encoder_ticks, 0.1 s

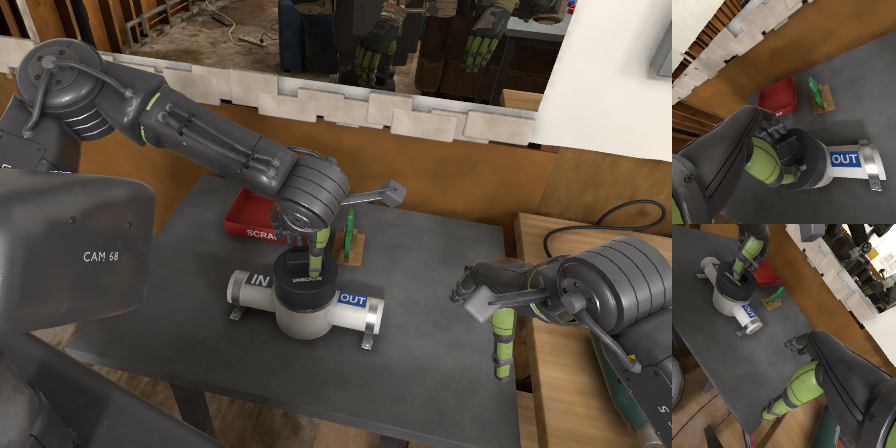R joints 90 73 -63 123 -82 76 -167, 400 -220 174, 0 -1 -100, 78 63 -1, 96, tips 15 -12 123, 21 106 124, 4 106 125, -13 107 122, -28 104 102. L joints 123 10 -106 104 90 -97 126, 444 46 140, 0 -1 -100, -78 -63 1, 55, tips 15 -12 124, 21 -82 125, 4 -82 125, -12 -82 121, -27 -84 109. Torso joints 302. Base. Camera 1 -198 636, 69 32 -65, 45 -89 5
3071,2881,1336,3442,1111,2915,148,96,15,-12,123,21,106,124,4,106,125,-13,107,122,-28,104,102,3446,2162,839,3227,3071,948,3482,55,15,-12,124,21,-82,125,4,-82,125,-12,-82,121,-27,-84,109,302,0,0,2048

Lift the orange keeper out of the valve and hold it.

3071,2881,1336,3442,1111,2915,148,96,15,-12,123,21,106,124,4,106,125,-13,107,122,-28,104,102,3450,2168,844,3248,3070,949,3481,45,15,-16,124,21,-77,125,4,-77,125,-12,-77,121,-27,-79,109,302,0,0,2048
